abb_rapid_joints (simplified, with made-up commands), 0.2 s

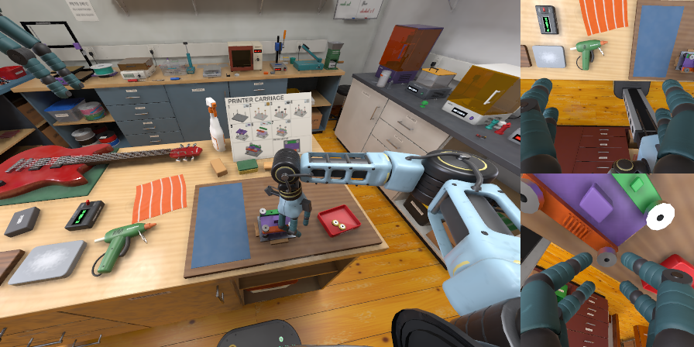R joints 84 43 -95 113 -90 98 -62, 374 -169 957, -21 -20 -96, 67 -74 0, 29, tips 19 -23 131, 19 22 131, -19 22 131, -19 -22 131. L joints 153 29 -139 59 -42 111 -75, 476 304 1351, 0 0 -100, 0 -100 0, 112, tips 19 66 131, 19 -66 131, -19 -66 131, -19 66 131. Torso joints 745. Base. Head -10 45. Camera 134 -13 1448, 69 -12 -71, -17 -98 0
T_ROB_R: MoveAbsJ [83.7,42.8,-94.6,112.6,-90.3,98.4,-61.8], v10, fine, tool0;
T_ROB_R: g_MoveTo 29.1;
T_ROB_R: Set_thumb [18.7,-23.1,131.1];
T_ROB_R: Set_index [18.6,22.2,130.9];
T_ROB_R: Set_middle [-18.6,22.1,131.1];
T_ROB_R: Set_ring [-18.6,-22.2,131.1];
T_ROB_L: MoveAbsJ [153.5,29.4,-139.3,59.1,-41.9,110.8,-75.4], v10, fine, tool0;
T_ROB_L: g_MoveTo 111.7;
T_ROB_L: Set_thumb [18.6,66.1,131.0];
T_ROB_L: Set_index [18.6,-66.1,131.0];
T_ROB_L: Set_middle [-18.6,-66.1,131.0];
T_ROB_L: Set_ring [-18.6,66.1,131.0];
Set_torso [745.3];
Set_base [0.0,0.0,0.0];
Set_head [-10.0,45.1];

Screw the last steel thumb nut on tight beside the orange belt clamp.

T_ROB_R: MoveAbsJ [86.0,41.6,-97.9,117.6,-98.9,99.2,-92.6], v100, fine, tool0;
T_ROB_R: g_MoveTo 28.9;
T_ROB_R: Set_thumb [18.7,-23.5,131.1];
T_ROB_R: Set_index [18.6,22.0,130.9];
T_ROB_R: Set_middle [-18.6,22.4,131.2];
T_ROB_R: Set_ring [-18.6,-22.0,130.5];
T_ROB_L: MoveAbsJ [153.5,29.5,-139.3,59.3,-41.9,110.6,-75.3], v10, fine, tool0;
